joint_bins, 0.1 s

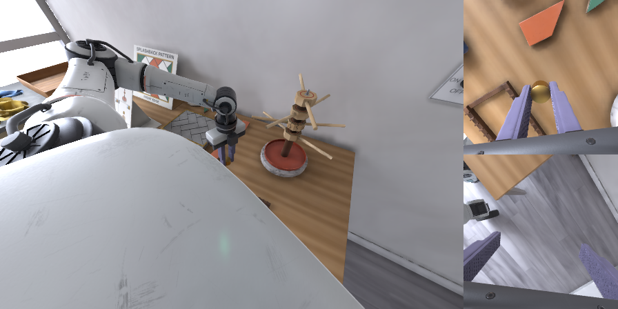R joints 95 42 -72 95 96 -111 -13, 470 -215 290, 0 0 -100, 93 -37 0, 128. L joints 105 83 -124 118 -98 72 126, 347 394 64, 0 0 -100, 100 -1 0, 29. Torso joints 391. Base. Head 53 49. Camera 118 62 558, 40 53 -75, 80 -61 0

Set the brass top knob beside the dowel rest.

128 128 128 128 128 128 128 255 126 127 127 127 127 125 128 0 128 128 128 128 128 128
